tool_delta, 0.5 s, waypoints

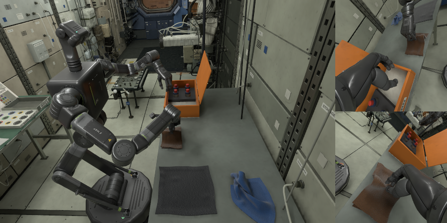R -30 732 913, 0 100 0, 5 0 100, 3, tips 14 34 125, 25 52 126, 4 52 125, -10 43 56, -22 42 51. L -62 586 1175, 0 100 0, -72 0 69, 36, tips 15 -22 124, 24 -72 125, 6 -72 125, -10 -40 66, -21 -39 60. Base. Camera 797, -4 55 84, 100 7 0

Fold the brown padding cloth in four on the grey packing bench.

R499500494500500500497t503527489i496487495m500490495r500500499l500500500 L500500500500500500501t500500500i500500500m500500500r500500500l500500500 B500500500
